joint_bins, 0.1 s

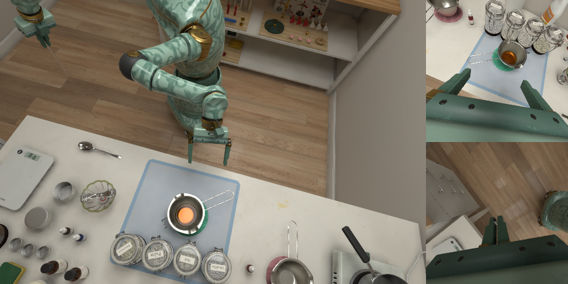R joints 138 -7 -107 39 -112 121 70, 676 -27 234, 16 -15 -98, -92 -37 -9, 5. L joints 127 11 79 118 85 94 -105, 346 684 184, 36 55 -75, 85 -53 2, 110. Torso joints 123. Base. Camera 529 909 913, -29 -34 -89, -86 50 9

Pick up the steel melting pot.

128 128 128 128 128 128 128 0 134 137 133 121 129 133 108 248 128 128 128 128
